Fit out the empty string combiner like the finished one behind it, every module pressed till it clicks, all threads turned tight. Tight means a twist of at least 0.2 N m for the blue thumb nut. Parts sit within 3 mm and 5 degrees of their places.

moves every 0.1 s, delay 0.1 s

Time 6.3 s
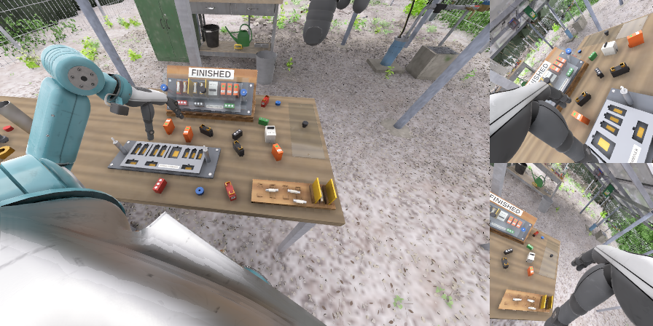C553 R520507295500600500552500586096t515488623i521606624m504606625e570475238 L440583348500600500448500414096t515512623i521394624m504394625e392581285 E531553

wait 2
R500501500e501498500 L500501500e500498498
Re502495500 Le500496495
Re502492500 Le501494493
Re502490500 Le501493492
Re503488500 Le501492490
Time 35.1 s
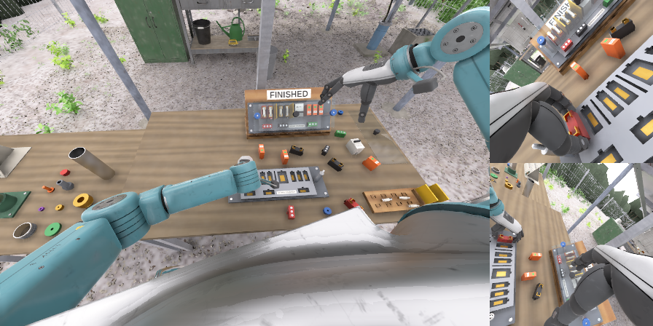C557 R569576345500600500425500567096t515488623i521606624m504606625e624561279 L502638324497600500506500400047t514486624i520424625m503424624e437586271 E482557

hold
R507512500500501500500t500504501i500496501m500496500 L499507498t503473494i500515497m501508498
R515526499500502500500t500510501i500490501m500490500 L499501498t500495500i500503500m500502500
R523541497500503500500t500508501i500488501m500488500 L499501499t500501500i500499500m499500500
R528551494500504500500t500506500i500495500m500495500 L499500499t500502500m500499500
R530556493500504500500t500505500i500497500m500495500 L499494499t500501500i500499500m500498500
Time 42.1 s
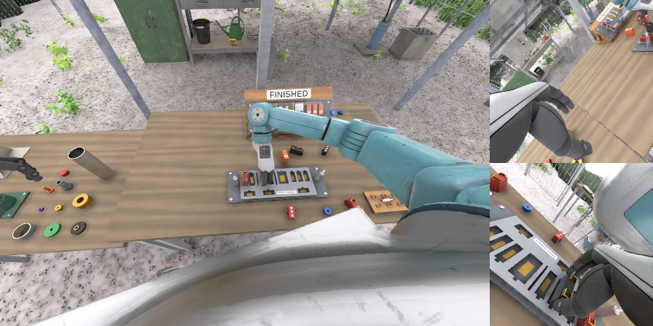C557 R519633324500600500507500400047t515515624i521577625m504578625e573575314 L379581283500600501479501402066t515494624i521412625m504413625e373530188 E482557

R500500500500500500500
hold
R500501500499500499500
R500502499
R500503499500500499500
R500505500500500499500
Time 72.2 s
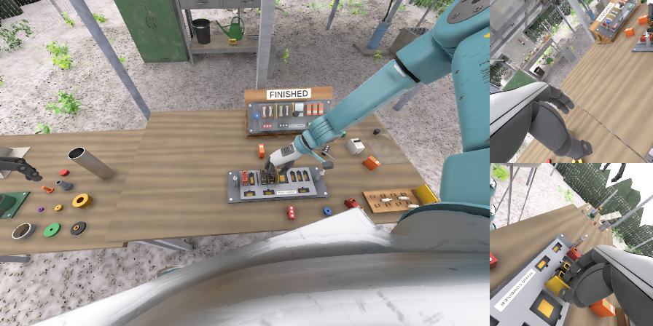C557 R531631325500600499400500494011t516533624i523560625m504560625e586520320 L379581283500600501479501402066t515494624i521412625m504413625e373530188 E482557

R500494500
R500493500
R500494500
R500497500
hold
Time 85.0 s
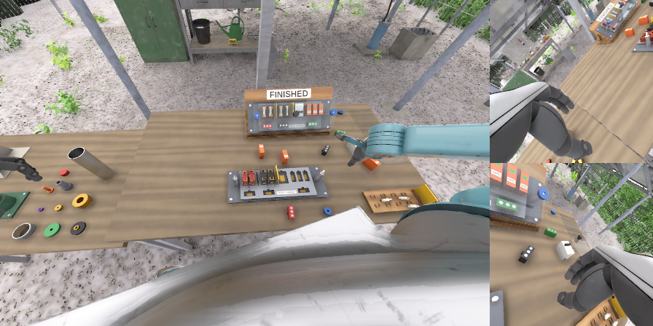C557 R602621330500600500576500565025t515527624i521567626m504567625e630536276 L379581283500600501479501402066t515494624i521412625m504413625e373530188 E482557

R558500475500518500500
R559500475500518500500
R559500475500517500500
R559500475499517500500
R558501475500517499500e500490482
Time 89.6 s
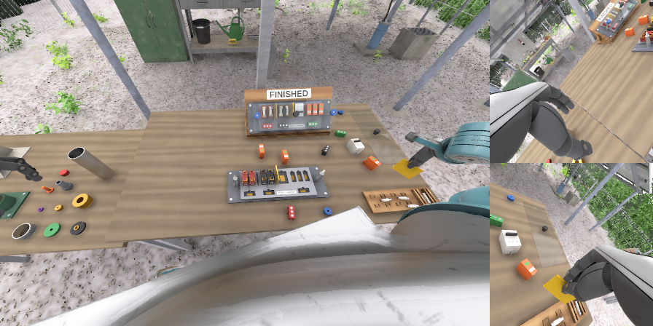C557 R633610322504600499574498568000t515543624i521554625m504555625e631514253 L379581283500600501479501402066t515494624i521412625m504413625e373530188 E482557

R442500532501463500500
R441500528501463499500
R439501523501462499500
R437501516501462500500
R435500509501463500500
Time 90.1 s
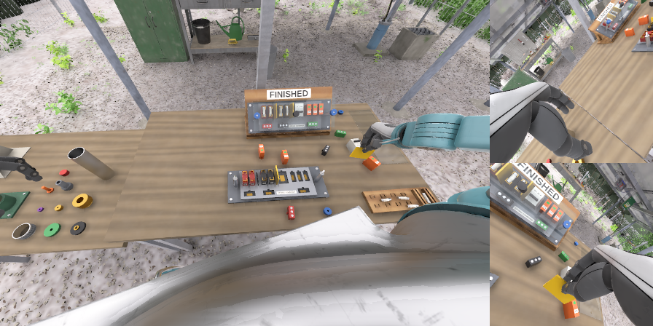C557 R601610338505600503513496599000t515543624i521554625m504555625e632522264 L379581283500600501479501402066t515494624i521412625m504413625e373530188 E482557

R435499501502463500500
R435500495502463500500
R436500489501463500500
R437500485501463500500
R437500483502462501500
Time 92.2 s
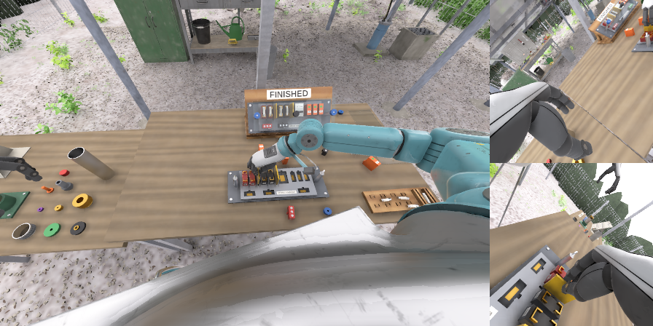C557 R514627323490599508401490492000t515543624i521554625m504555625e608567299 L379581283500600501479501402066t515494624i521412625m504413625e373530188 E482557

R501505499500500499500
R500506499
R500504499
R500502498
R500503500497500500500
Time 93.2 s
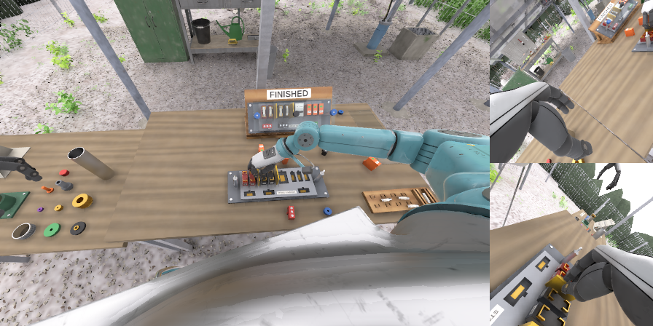C557 R514631323492600501401492493000t515543624i521554625m504555625e606568300 L379581283500600501479501402066t515494624i521412625m504413625e373530188 E482557

R500501500500500500500
hold
Rt508546468i497467479m501482489
Rt503523490i499484493m501491496
Rt500499500i500501500m499500500
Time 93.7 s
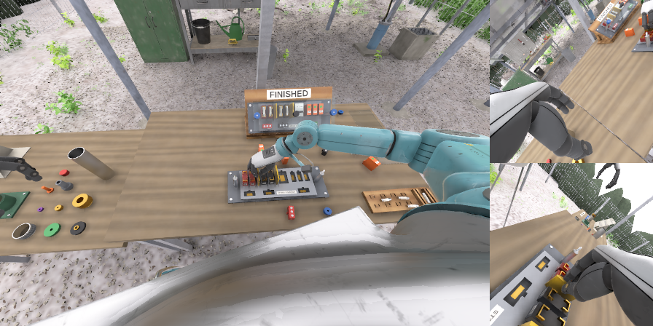C557 R514631323492600500401492493000t515543624i521554625m504555625e605569300 L379581283500600501479501402066t515494624i521412625m504413625e373530188 E482557

Rm499501500
Rt499499499i499502500m499502500
Rt500499499i499502499m500502499
hold
Rm500501500
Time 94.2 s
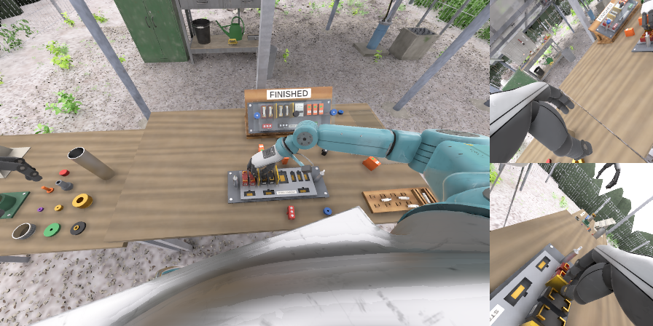C557 R514632323492600499401492493003t515539624i522557625m504557625e605569300 L379581283500600501479501402066t515494624i521412625m504413625e373530188 E482557

Rt500498501i500499501m500499501
Rt501509497i500495498m501497499
Rt500498501i500501500m501500500
Rt501501500i500499500m500499500
Rt500499500i500499500
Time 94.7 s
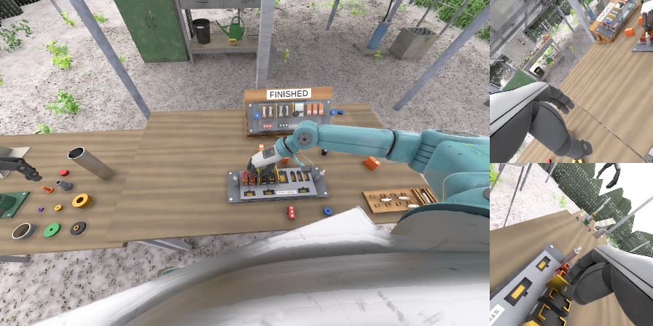C557 R514632323492600499401492493001t515540623i521557624m504557625e605569300 L379581283500600501479501402066t515494624i521412625m504413625e373530188 E482557

Ri500499500m499500500
Rt500499500i500501500m500502500
Rt500498500i500503500m500503500
Rt500497500i500503500m500503500
Rt500497500
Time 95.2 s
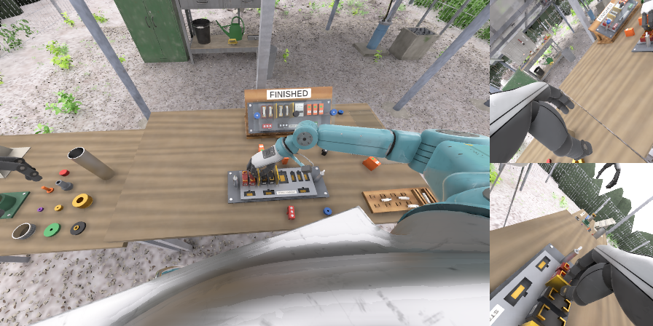C557 R514632323492600500401492493005t515538624i521558625m504558625e605569300 L379581283500600501479501402066t515494624i521412625m504413625e373530188 E482557

Rt500497500
Ri500501500m500501500
Rt500498500
Rt500498501
Rt500499501
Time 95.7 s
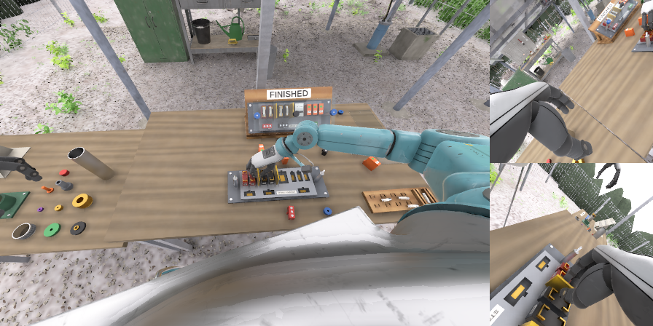C557 R514632323492600500401492493011t515534624i521560625m504561625e605569300 L379581283500600501479501402066t515494624i521412625m504413625e373530188 E482557

hold
R500498500
R500495500
R500493500
R500493500
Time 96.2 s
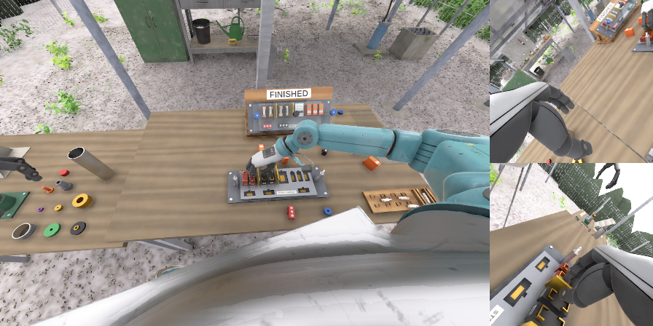C557 R514631323492600500401492493012t515533625i521560625m504561625e606568300 L379581283500600501479501402066t515494624i521412625m504413625e373530188 E482557

R500495501
hold
hold
hold
hold
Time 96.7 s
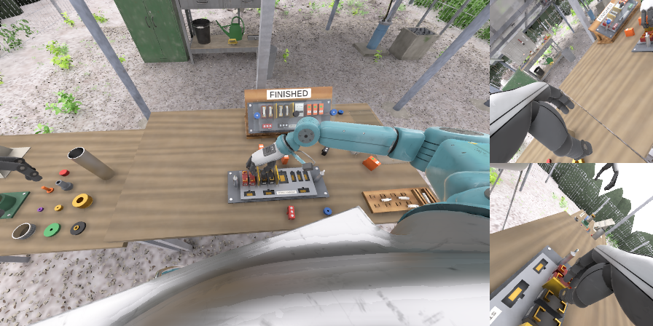C557 R514629323492600500401492493012t515533625i521560625m504561625e606567301 L379581283500600501479501402066t515494624i521412625m504413625e373530188 E482557

hold
hold
R507489502500503500500t500496500i500504501m500504500
R518479506500507500500t500490500i500510501m500509500
R536478513500514499500t500486500i500515500m500514500
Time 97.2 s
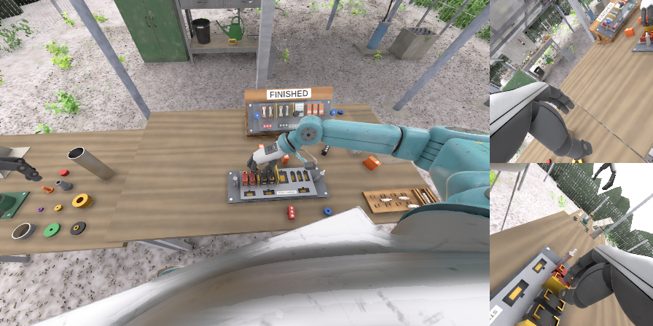C557 R516626324492600500400492496017t515531625i521563625m504563625e607566300 L379581283500600501479501402066t515494624i521412625m504413625e373530188 E482557

R552484519500521499500t500483500i500517500m500517500
R561490522499524499500t500482500i500517500m500517500
R564496523499525499500t501482500i500517500m500517500
R564499523499525499500
R564500524499525498500
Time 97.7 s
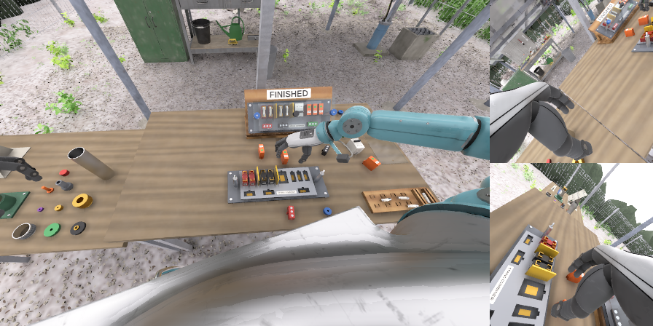C557 R545619335494600502407494535069t515505625i521589626m504589625e623550288 L379581283500600501479501402066t515494624i521412625m504413625e373530188 E482557

R564500524500524498500
R563501524500524498500
R564501523499525499500
R564500524499525499500
R564501524499525499500
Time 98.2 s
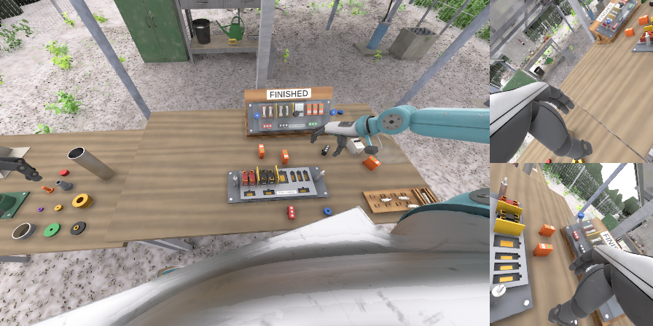C557 R579620348497600502432496573076t516501625i521592626m504592625e629536278 L379581283500600501479501402066t515494624i521412625m504413625e373530188 E482557

R564501524499525499500
R564503523499524499500
R562505523499524499500
R553510520499521499500
R542514515499516499500
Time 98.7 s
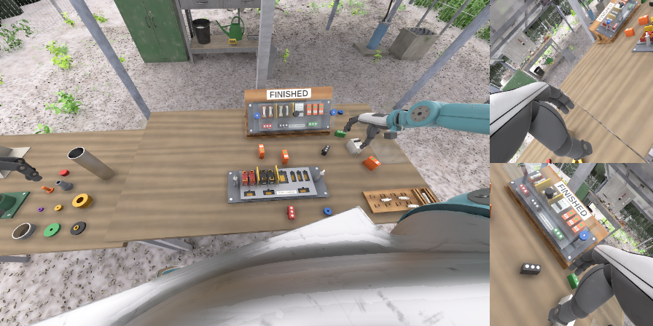C557 R612621360498600501470499595076t516501625i521592626m504592625e629534277 L379581283500600501479501402066t515494624i521412625m504413625e373530188 E482557

R526515509499510499500
R513514505500505499500
R504509502500502499500
R501504500
hold
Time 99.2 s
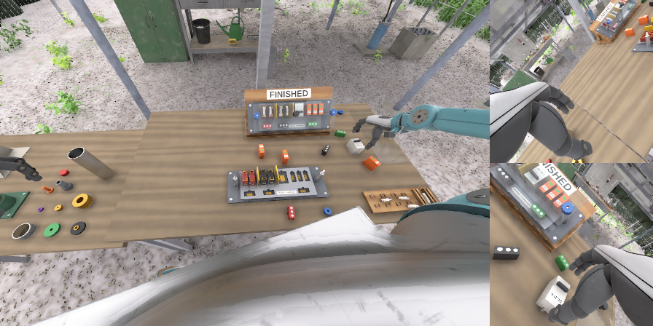C557 R622627364499600500483500599076t516501625i521592626m504592625e628540280 L379581283500600501479501402066t515494624i521412625m504413625e373530188 E482557

hold
R500508501t500501500i500498500m500497500
R500517501t500507500i500492500m500492500
R500521501t500511500i500489500m500488500
R500519500t500510500i500489500m500488500
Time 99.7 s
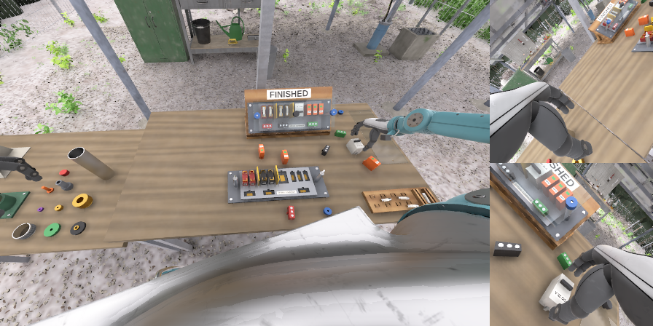C557 R622632364499600500483500599067t516505625i521587626m504587625e627542281 L379581283500600501479501402066t515494624i521412625m504413625e373530188 E482557

R500513499t499510500i500488500m500489500
R500508500t499510500i500495500m500495500
Rt500499500i500500499m501500500
Rt502522496i500487497m501494498
Rt504544486i499472492m501485495
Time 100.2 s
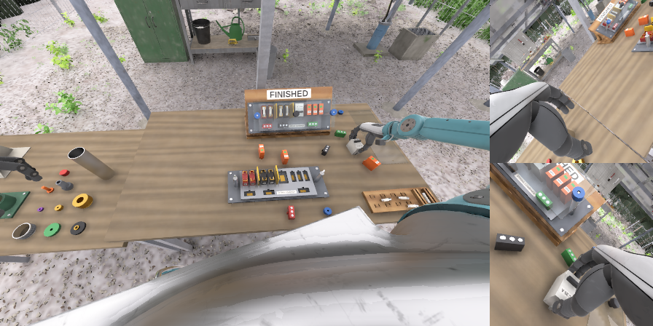C557 R622636364500600500483500599051t515512625i521578625m504578625e626546283 L379581283500600501479501402066t515494624i521412625m504413625e373530188 E482557

Rt506557474i499463487m500479493
R500500500t506556475i499463487
R499494500500499500500t506557473i497460485m500476492
R497486498500496500500t507555475i493463487m500476493
R487479494500485500500t509551479i491469489m499479494
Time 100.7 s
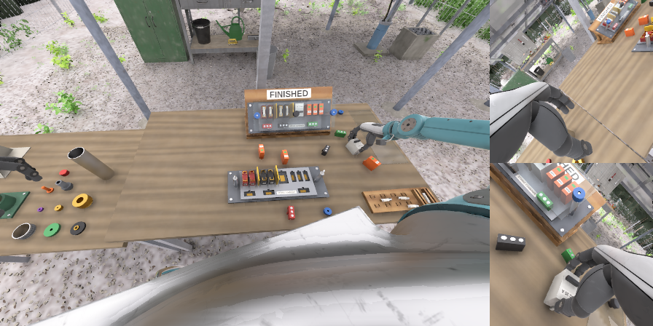C557 R622635364500600500482500598046t512514624i527574625m505577625e626546282 L379581283500600501479501402066t515494624i521412625m504413625e373530188 E482557

R474476488500473500500t509545484i496472491m500482495
R463481483500461500500t506538489i500475494m501485496
R456488481500454500500t503530493i500480496m501488497
R453494480500451501500t501522496i499485497m501491498
R452497479500451501500t499514498i499490499m501494499
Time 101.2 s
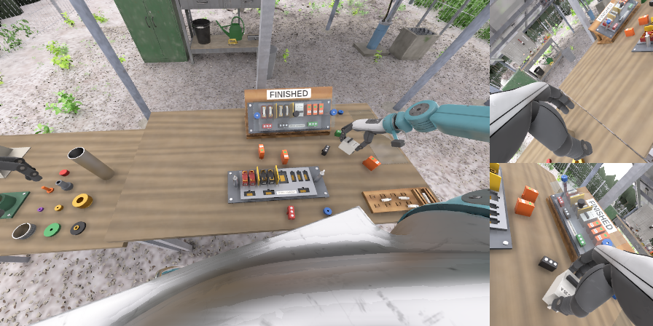C557 R605627356501600500428501570047t518514625i521577625m503576625e628541281 L379581283500600501479501402066t515494624i521412625m504413625e373530188 E482557

R452498479500450501500t498510499i499493499m501495499e491515515
R453499479500450500500t499517498i499489499m501493499
R453499479500451500500t501530493i499481496m501489497
R453501478499451500500t504548483i499469490m501483494
R453499479499451500500t506559473i499462485m501478492
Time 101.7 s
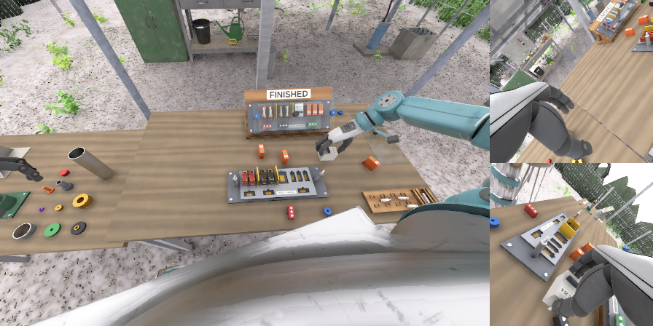C557 R580627344500600501401500487048t517513624i521576626m504576626e623549288 L379581283500600501479501402066t515494624i521412625m504413625e373530188 E482557

R453499479500451500500t505557474
R453500479500451500500t505555476i499463486
R453500479500452500500t504550481i499467489m500480494e467517530
R453501479500452500500t503543486i499471491m500483495e462515530
R455502479500453499500t502536490i498476494m500485496e459515528
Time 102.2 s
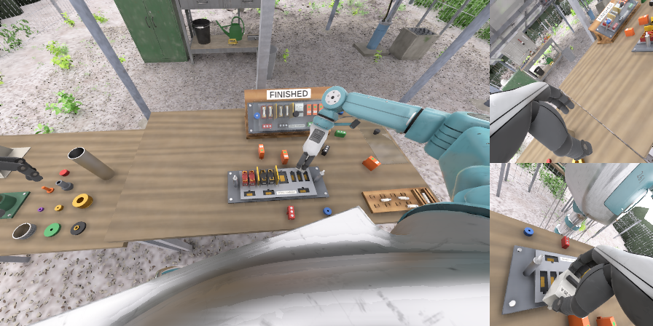C557 R555626333500600501449500414047t517514625i523576626m504576626e609560302 L379581283500600501479501402066t515494624i521412625m504413625e373530188 E482557

R460503482500459499500t501529494i498481496m500488497
R468506486500467500500t500521497i498486498m500491498
R481508491499479500500t499513499i499491499m500494499
R492509495499491500500t499511499i500493499m500495499
R498506498t500518497i500491498m500493498
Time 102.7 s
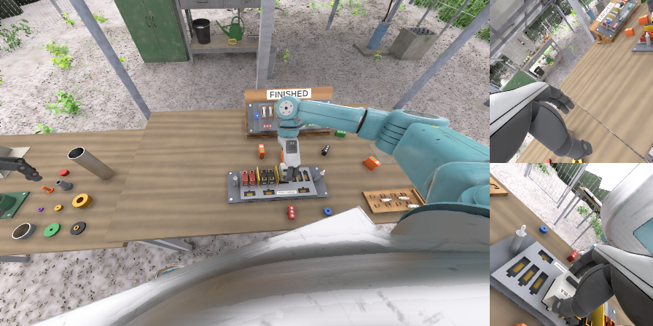C557 R539629326500600500506500400049t516512625i521576626m504576626e591566312 L379581283500600501479501402066t515494624i521412625m504413625e373530188 E482557

Rt502530494i500483496m500490497
R500500500500500500500t504546486i499472492m501484495
Rt506560473i499461485m501477492
hold
R500500500500500501500t506556475i499463486m501478492
R500501499500499501500t505551480i501466488m501480493
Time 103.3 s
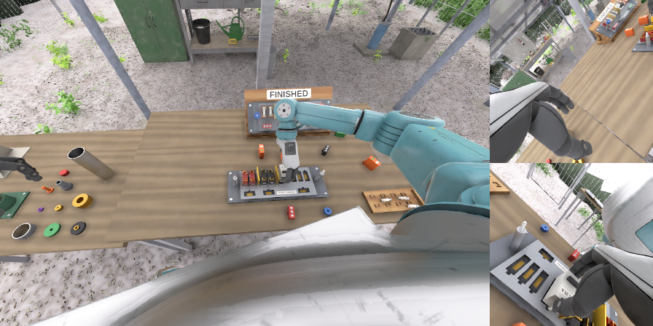C557 R539631325500600500507500400046t516514625i519575625m504575626e590567312 L379581283500600501479501402066t515494624i521412625m504413625e373530188 E482557

R500502498500499501500t503545485i498471491m500483495
R500503499t503539489i494477493m499485495
R500503500t503531493i497481496m499488497
R500503500t502523496i499486497m500491498
R500504500t501515498i499491498m500494498
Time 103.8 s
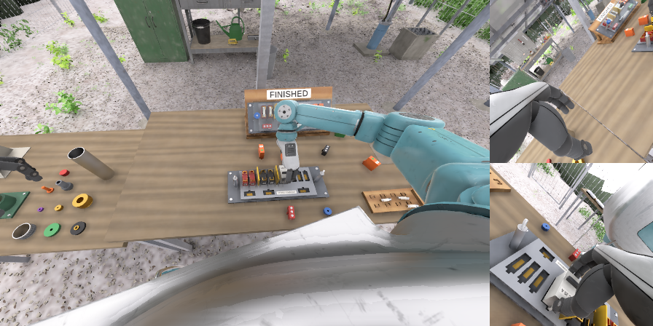C557 R539632325499600500508500400047t516513625i521575626m504576626e590568312 L379581283500600501479501402066t515494624i521412625m504413625e373530188 E482557

R500504500t500511499i499493499m500495499
R500503500t500515499i500492499m500494499
Rt501526495i500485497m500490497
Rt503544487i499473492m501484495
Rt506560473i499461485m501477492
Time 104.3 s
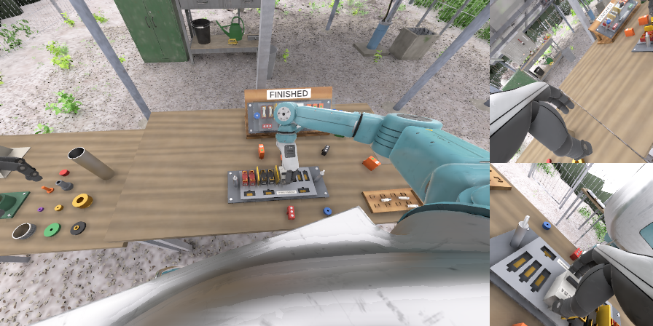C557 R539633325499600500508500400048t516512625i521576626m504576626e589569312 L379581283500600501479501402066t515494624i521412625m504413625e373530188 E482557

R500500500
R500502500t506556475i500462486
R500505500t505551479i500465488m501479493
R500507500t503545484i501470491m501482494
R500509500t502538489i500475493m500485495
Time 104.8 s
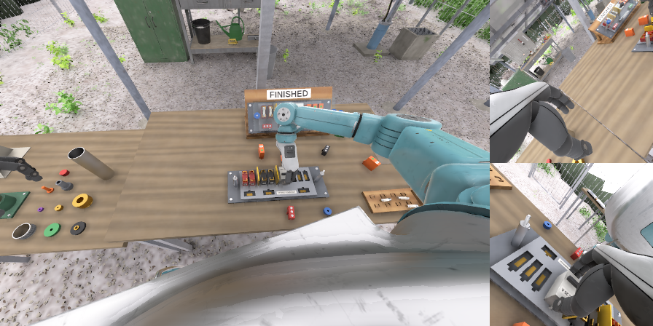C557 R539634325499600500508500400047t516514625i520576625m504576626e589569312 L379581283500600501479501402066t515494624i521412625m504413625e373530188 E482557

R501512500t501531493i498480496m500487497
R501514500t500523496i499484497m500490498
R500513500t500515498i500490498m500493499
Rt500517498i500489498
Rt501527496i500483497m500490498
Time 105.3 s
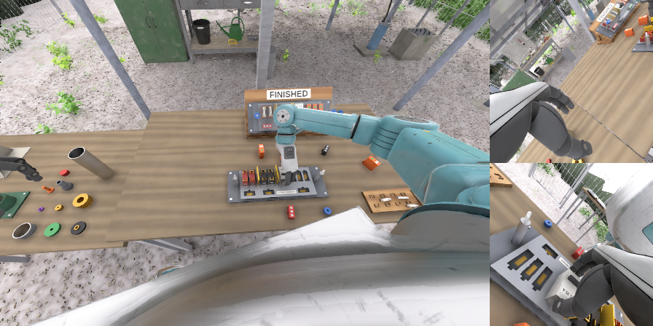C557 R539636325499600500508500400048t516512624i521575625m504576625e589570312 L379581283500600501479501402066t515494624i521412625m504413625e373530188 E482557

Rt503542488i499473493m500484496
Rt503540489i499475493m500486496
R500504501t501514499i500492499m500495499
R500501501t500499500i500501500m500501500
R500500501t500498500i500502500m500502500
Rt500498500i500502500m500502500
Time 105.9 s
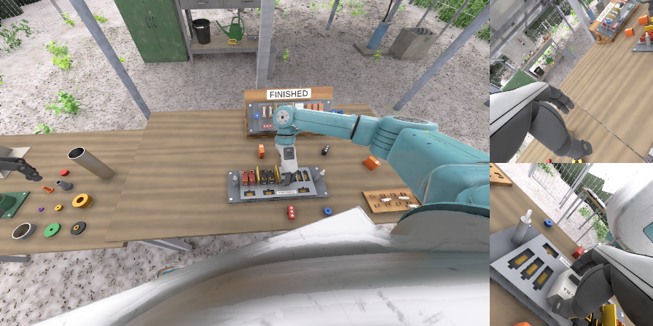C557 R539636325499600500508500400051t516511624i521577625m504577625e589570312 L379581283500600501479501402066t515494624i521412625m504413625e373530188 E482557

R500495500t500498500i500502500m500502500
R500490500t500495500i500506500m500507500
R501486500t500494500i500509500m500509500
R500486500t500497500
R500491500t499500500
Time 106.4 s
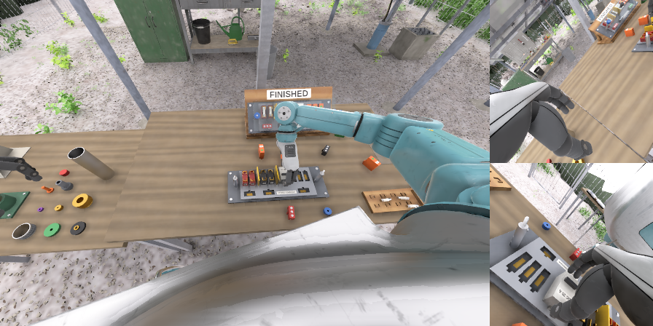C557 R539632325499600500508500400065t516505624i521585625m504585625e590568312 L379581283500600501479501402066t515494624i521412625m504413625e373530188 E482557

hold
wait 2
R500500500i500501500m500499500
Rt500496501i498506501m500487496
Rt500489500i496512500m501466480
Rt500485499i495515499m502462462
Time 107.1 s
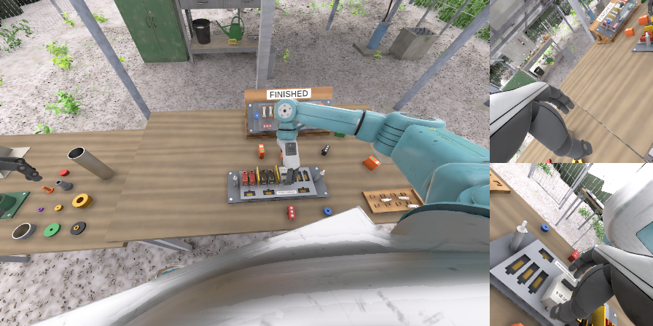C557 R539631325499600500508500400066t515503625i520592626m504578623e590568312 L379581283500600501479501402066t515494624i521412625m504413625e373530188 E482557

Rt500487498i496511498m502473460
Ri498506498
hold
Rm500499494
Rm500500495
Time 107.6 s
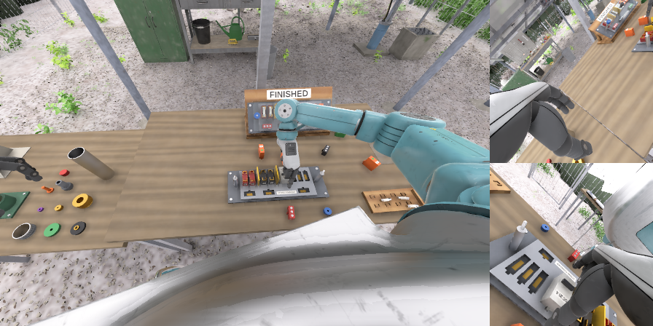C557 R539631325499600500508500400069t515488623i516602625m506543579e590568312 L379581283500600501479501402066t515494624i521412625m504413625e373530188 E482557

hold
hold
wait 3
R504488499500502500500t500507501i499498500
R512477497500506500500t500513501i499493500
R529473493500514500500t501514500i500491500
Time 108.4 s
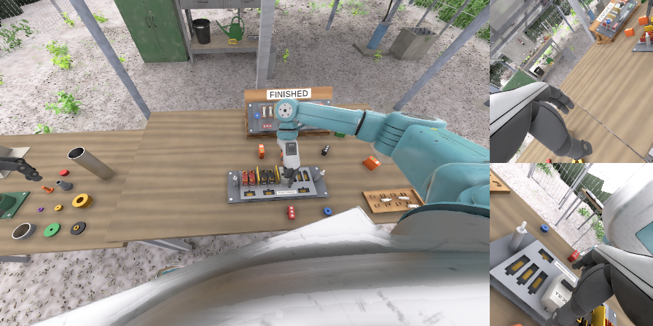C557 R540629325499600500507500400066t515490623i515600626m506543574e591567312 L379581283500600501479501402066t515494624i521412625m504413625e373530188 E482557

R545476489500522500500t500512495i500493498e551474474
R556483486499527500500t500512488i500491490e556469464
R559491485499528500500t500512484i500488483e553467457
R560497485499528500500t500505491i501490485
R560499486500528500500t500504493i500498492
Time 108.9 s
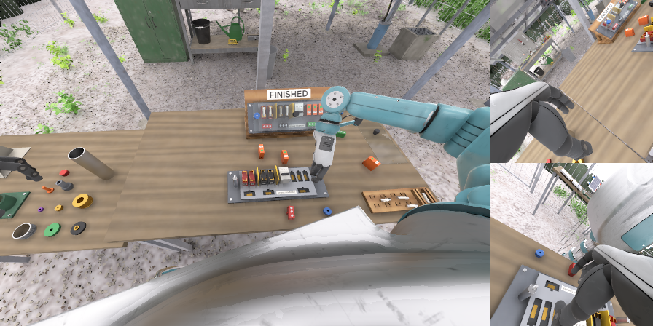C557 R563618319499600500468500405035t516513613i515582616m506543574e616553297 L379581283500600501479501402066t515494624i521412625m504413625e373530188 E482557

R561500486500528500500t500503499i500499501
R561500485499528500500t501512497i501490499m500500498
R561500485499528500500t500501500i500498499m500501500
R560501486500528499500t500508499i501492496m500500498
R560504486500528499500t500495499i500505499m500500501
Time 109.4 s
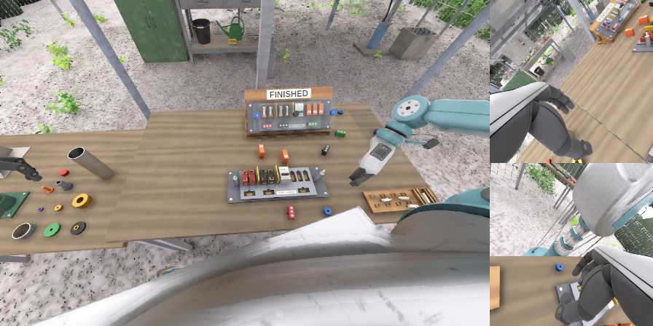C557 R595618311499600500425499433021t516522607i516572609m506543573e630533275 L379581283500600501479501402066t515494624i521412625m504413625e373530188 E482557

R559510486500528500500t500495499
R554521487500526500500
R547531489500523499500
R532537492500516499500
R518536495500510499500
